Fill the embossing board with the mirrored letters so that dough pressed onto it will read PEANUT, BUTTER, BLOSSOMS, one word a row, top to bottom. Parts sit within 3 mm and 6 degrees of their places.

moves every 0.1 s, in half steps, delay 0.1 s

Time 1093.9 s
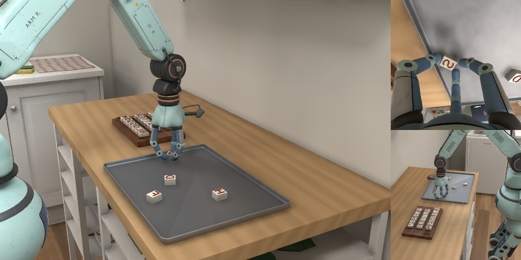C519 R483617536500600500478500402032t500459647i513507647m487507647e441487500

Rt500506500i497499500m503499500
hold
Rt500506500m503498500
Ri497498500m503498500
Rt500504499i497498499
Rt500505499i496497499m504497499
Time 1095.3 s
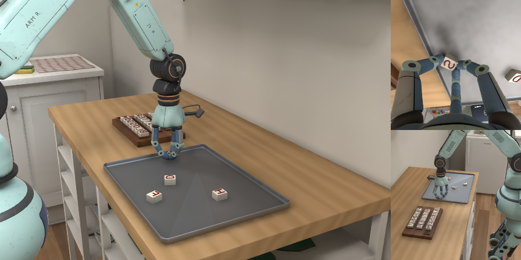C519 R483617536500600500478500402020t500465647i507505646m491505647e441487500

R499470503500498500500
R491458515500488500500
R481452534500474500500
R471456554500458500500
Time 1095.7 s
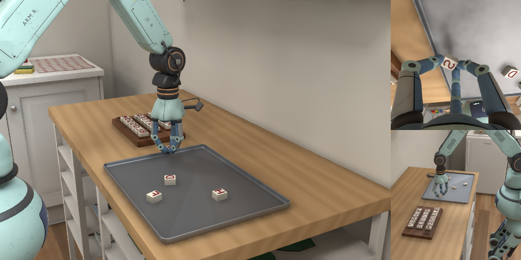C519 R482611537500600500482500402020t500465647i507505646m491505647e438484499

R465468570500446500500
R459484584501436502500
R453496592501428502500
R450500596500426500500
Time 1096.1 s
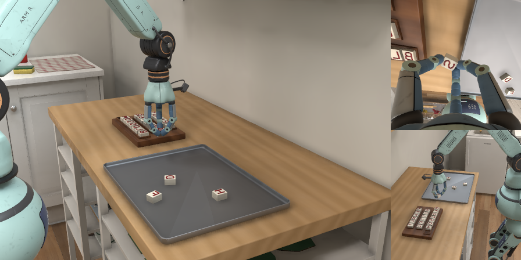C519 R474604552500600500521500402020t500465647i507505646m491505647e432482503

R452500595501426502500
R452500595501426502500
R451500594501426502500
R449500595503426501500
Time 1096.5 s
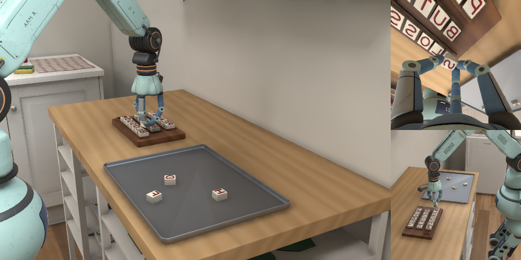C519 R463604573500600499571499430020t500465647i507505646m491505647e428488514

R451502594503428501500
R452500595501428502500
R454500594501428502500
R451504594503426501500
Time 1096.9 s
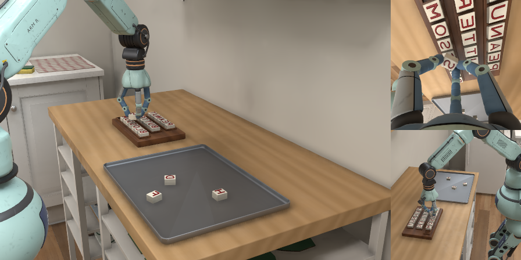C519 R451604597500600499599500486020t500465647i507505646m491505647e422499529

R454508587503430501500
R462510574501442502500
R471512559501456502500
R478510540503470501500
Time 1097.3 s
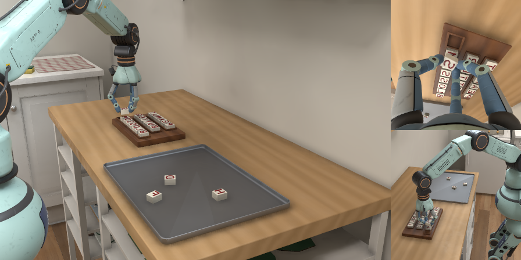C519 R441605615500600499594501534020t500465647i507505646m491505647e417512539

R488506522502482499500
R495504510502490499500
R499504506
R500504500
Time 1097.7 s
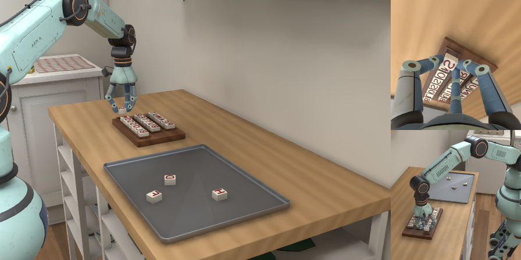C519 R439607620500600500589500546020t500465647i507505646m491505647e416515541

hold
R502502499
hold
R500500500
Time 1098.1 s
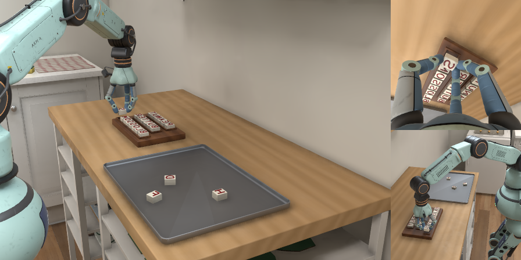C519 R439607620500600500589500546020t500465647i507505646m491505647e416515541

hold
hold
R500506500
R500512500500498500500
R500516500
